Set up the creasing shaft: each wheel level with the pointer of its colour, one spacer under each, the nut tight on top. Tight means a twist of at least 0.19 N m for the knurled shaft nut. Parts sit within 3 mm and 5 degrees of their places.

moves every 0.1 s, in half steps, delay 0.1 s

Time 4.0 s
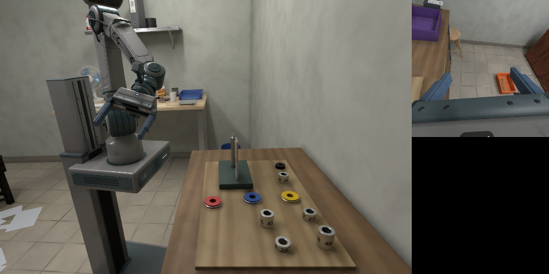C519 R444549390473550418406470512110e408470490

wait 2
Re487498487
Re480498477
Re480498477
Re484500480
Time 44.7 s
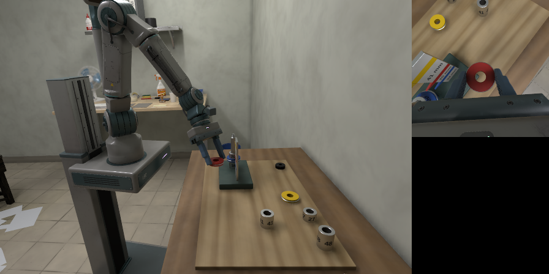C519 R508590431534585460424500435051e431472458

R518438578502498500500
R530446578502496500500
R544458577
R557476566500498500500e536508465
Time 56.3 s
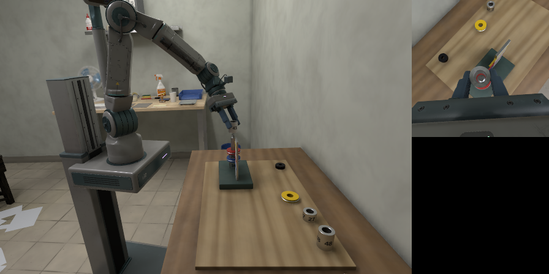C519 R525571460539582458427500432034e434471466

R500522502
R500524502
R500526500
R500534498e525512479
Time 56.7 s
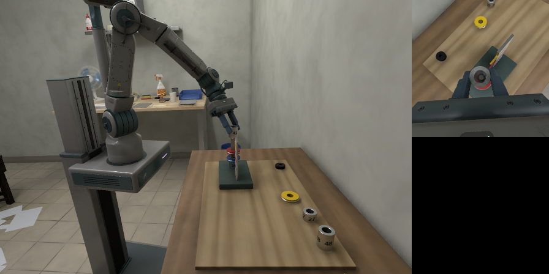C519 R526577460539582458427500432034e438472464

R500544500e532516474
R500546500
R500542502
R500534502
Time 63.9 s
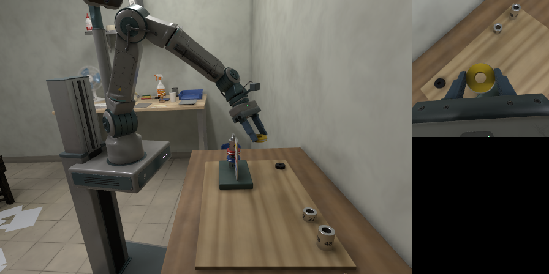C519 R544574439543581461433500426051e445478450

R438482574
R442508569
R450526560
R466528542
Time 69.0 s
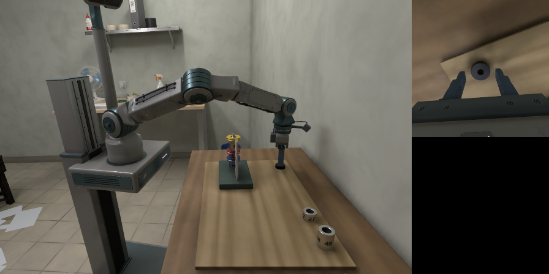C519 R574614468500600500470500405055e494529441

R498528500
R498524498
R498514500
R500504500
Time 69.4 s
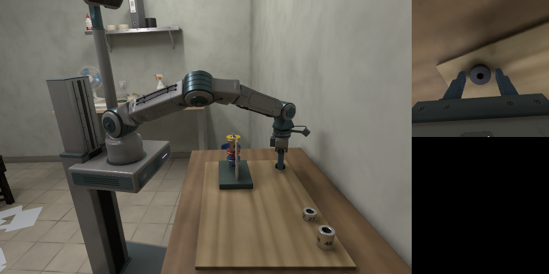C519 R574619468500600500470500405055e495531440

hold
R500500500500500500460
R500500500500500500460
R500500500500500500462
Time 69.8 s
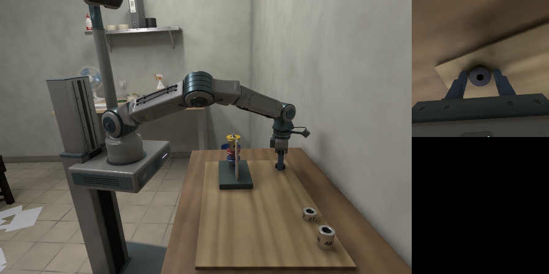C519 R574619468500600500470500405038e495531440

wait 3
R500490500500496500500
R500478500500490500500
R496458499500482500500
R488442497500474500500
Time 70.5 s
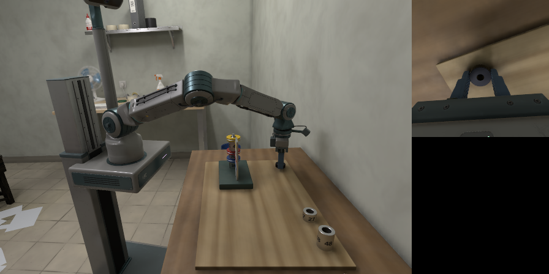C519 R574616468500600500475500403038e494529440

R472436496500468500500
R457436492500466500500
R444440492500466500500
R440442493500466500500
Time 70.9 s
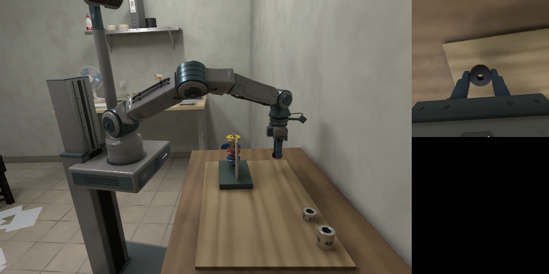C519 R568604467500600500496500400038e489522437

R438442492500464502500e448456466
R438442492500464502500
R439444490502464502500
R439442490502464502500
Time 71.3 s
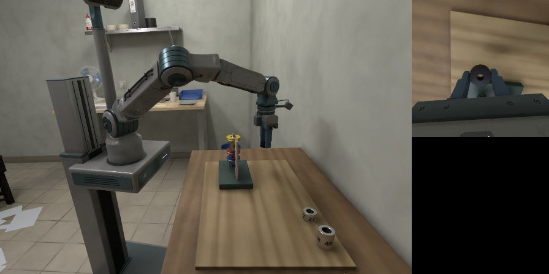C519 R554591465501600499525499403038e475509428

R439442490500464500500
R438444492500464500500
R436454492500466502500
R436464492500466502500
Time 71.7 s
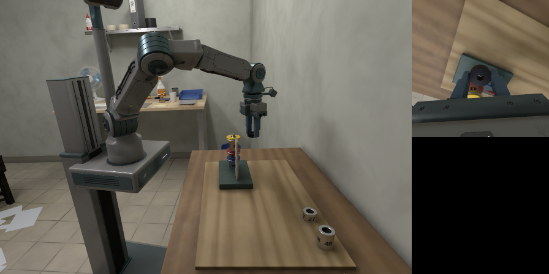C519 R542580464501600500548499412038e465502425

R437478490500468502500
R441492491502472502500
R456500494502478500500
R472502496500486500500
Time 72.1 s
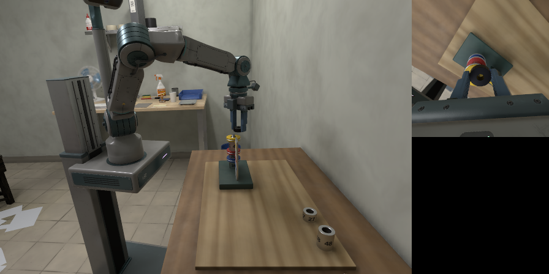C519 R528575462500600500567500426038e453497421

R486502499
hold
hold
hold
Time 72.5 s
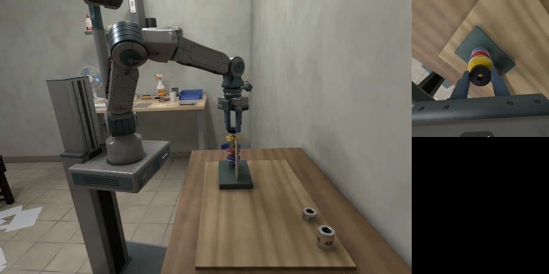C519 R525575461500600500571500430038e450496419

R500506500
R502512500
R502514500
R500512500
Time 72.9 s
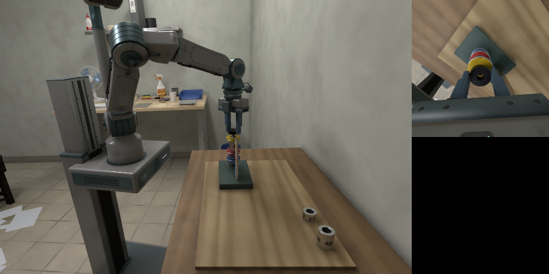C519 R525577461500600500571500430038e450497419

R500508500
R500506500
hold
R502504500
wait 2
R502504500500544500500
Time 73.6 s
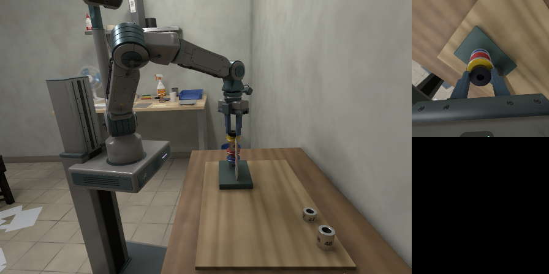C519 R525578461500600500571500430038e451497419

R502504500500588500500e493472531
R502504500500608500500
R502504500500610500500
R502504500500608498500
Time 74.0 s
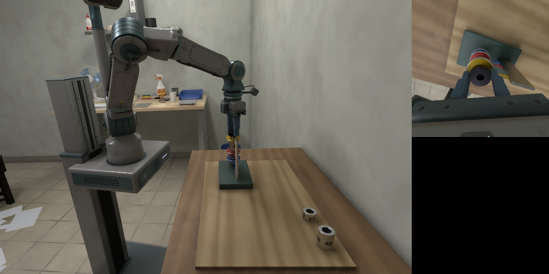C519 R525578461500600500528500404038e450492424

R502504500500608498500
R502504500500610500500
R502502500500610500500
R502502500500610500500
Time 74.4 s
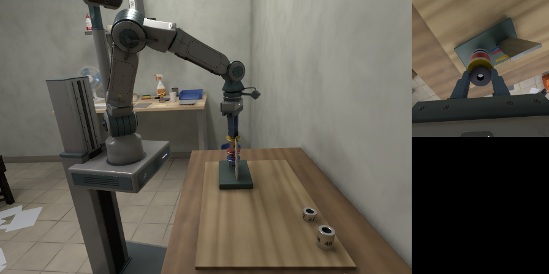C519 R525578461500600500450500413038e448485435

R502502500500610498500e501490523
R502502500500608498500e501498504
R502502500500608498500e502500500
R504502501500610498500e502502498
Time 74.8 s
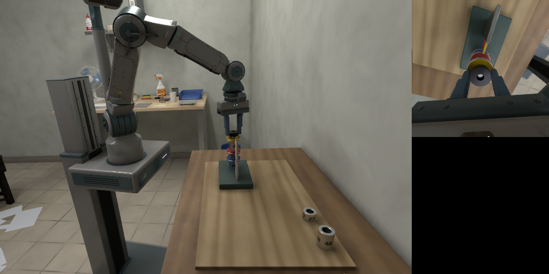C519 R525579461500600500403500475038e448482441

R504502501500610498500e502502498
R504502501500608498500
R504502501500608498500
R504502501500610498500
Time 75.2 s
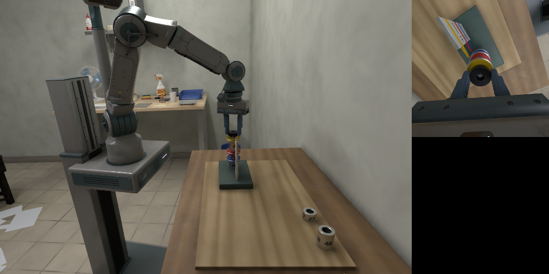C519 R524579461499600500415500553038e448482442

R504502501500602498500
R504500499500564498500
R504500499500524498500
hold
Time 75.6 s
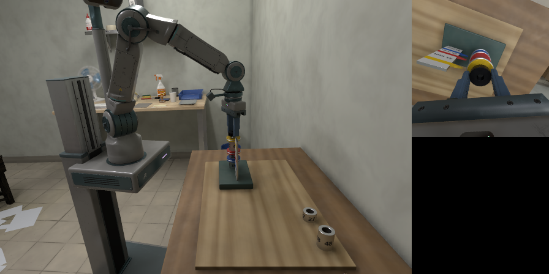C519 R524579461499600500466500594038e448479449

R504500499498502498500
hold
hold
R504502499500500498510
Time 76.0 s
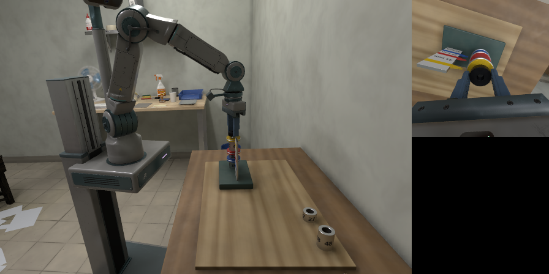C519 R524579461499600500468500595038e448479449

hold
hold
hold
R498498502498492500500
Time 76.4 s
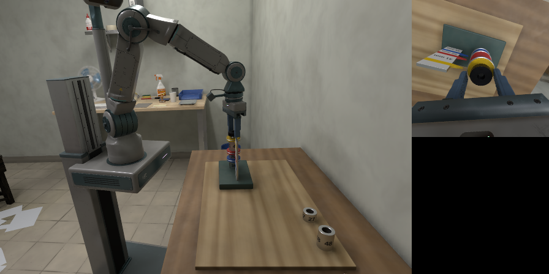C519 R525579461500600500468500595048e448479449

R500500500498456500500
R500500500500418500500
R500500498500400500500
R500500500500396502500e503516460
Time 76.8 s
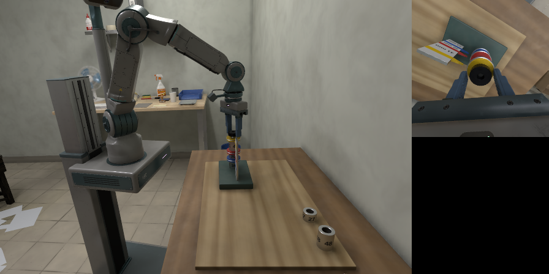C519 R525579461500600500440500580048e448480447

R500500502500394502500e503526439
R500500498500394500500
R498500498500396500500e504528448
R500500502500396500500
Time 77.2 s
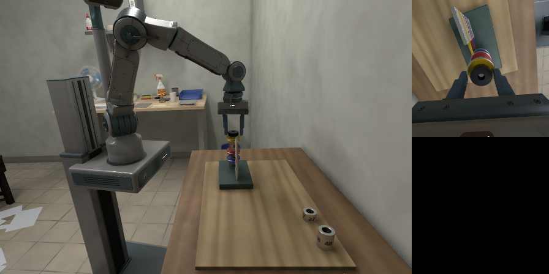C519 R525579461500600500401500514048e448484436

R500502500500396500500
R500502498500396500500
R500500500500394500500e509538451
R500500500500394500500
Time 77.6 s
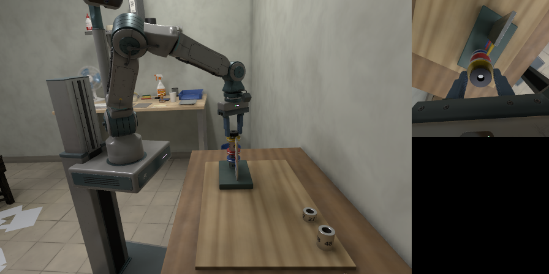C519 R525579461500600500419500441048e449491426

R500500500500396500500
R500500500500396500500e513544458
R500500500500396500500e512538466
R500502500500396502500
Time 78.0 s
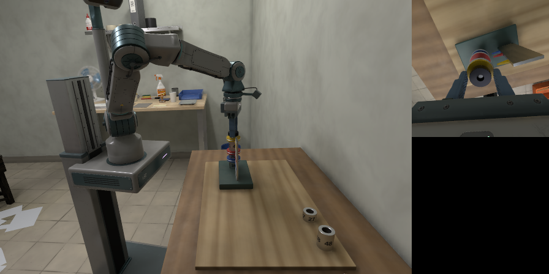C519 R525579461500600500485500401048e452500416

R500500502498396502500
R500500500500394500500
R500500500500394500500
R498500500500396500500e515548471
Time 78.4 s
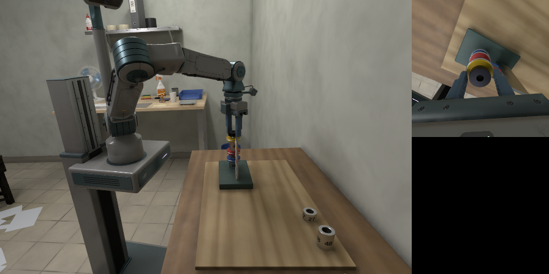C519 R525579461500600500559500420048e454508410

R500500502500396500500
R500502500500396502500
R500500500500394502500e517546481
R500500500500394500500
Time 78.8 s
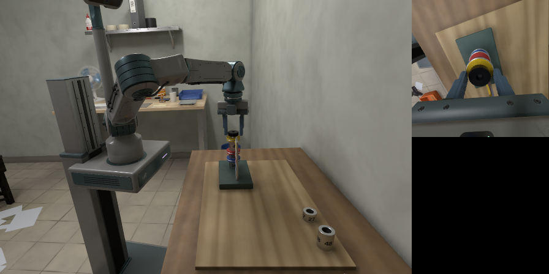C519 R525579461500600500599500484048e457517405

R500500500500396500500
R500500500500396500500e517542489
R500500502500394502500
R500500500500402502500e516540491
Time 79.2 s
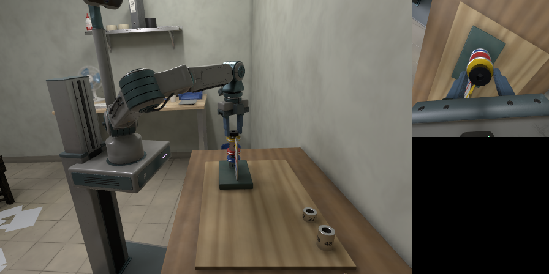C519 R525579461500600500581500559048e460527401

R500500500500438500500
hold
hold
R500500500500500500460
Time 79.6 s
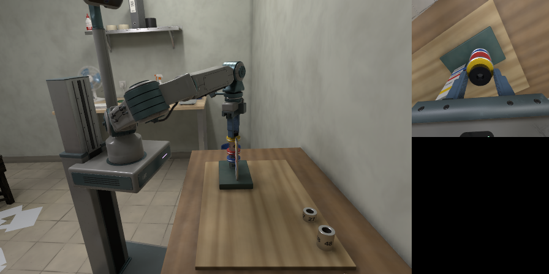C519 R525579461500600500545500589048e463532400

R500500500500500500460
R500500500500500500460
R500500500500502500490
R500500500500508500490
